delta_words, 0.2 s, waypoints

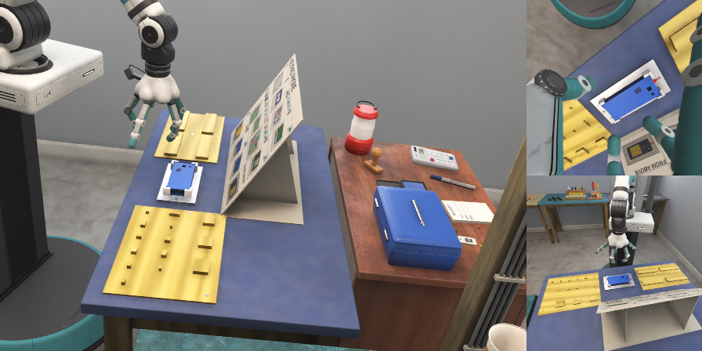R -195 634 1244, 0 100 0, 100 0 -1, 76, tips 0 -46 147, 113 -37 129, 27 37 147, -27 37 147, -112 -37 129. Base. Camera 786, 6 51 86, 99 -12 0

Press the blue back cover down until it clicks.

done
